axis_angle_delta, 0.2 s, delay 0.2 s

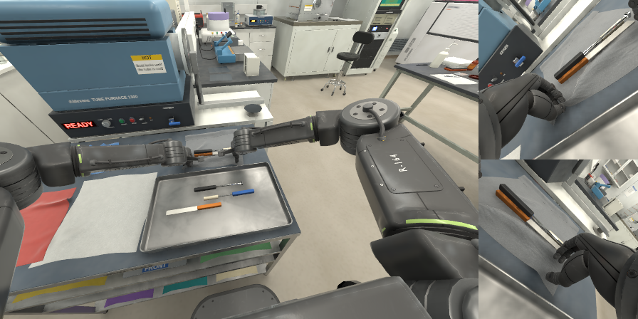R 607 -93 19, 5 0 -100, 100 0 5, 28, tips 13 19 105, 18 59 105, 3 59 105, -11 60 103, -23 61 92. L 607 102 11, 7 0 -100, -100 0 -7, 0, tips 14 -37 102, 19 -48 105, 4 -48 105, -11 -45 102, -23 -46 92. Base. Camera 133 -15 506, 68 -13 -72, -19 -98 0

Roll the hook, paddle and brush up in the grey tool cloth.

right position: -1.0 0.2 0.1; rotation: -0.18 -0.98 0.03 0.7; gripper: 3.5; thumb: 0.0 -0.4 0.0; index: 0.0 0.4 0.0; middle: 0.0 0.4 0.0; ring: 0.0 0.3 0.0; little: 0.0 0.3 0.0
left position: -0.1 -0.1 -0.2; rotation: -0.18 0.85 -0.50 0.2; thumb: 0.5 -2.8 -1.9; index: -0.2 2.0 -0.9; middle: 0.0 1.0 -0.5; ring: 0.0 0.1 0.0; little: 0.0 0.2 0.0
base: 0.0 0.0 0.0
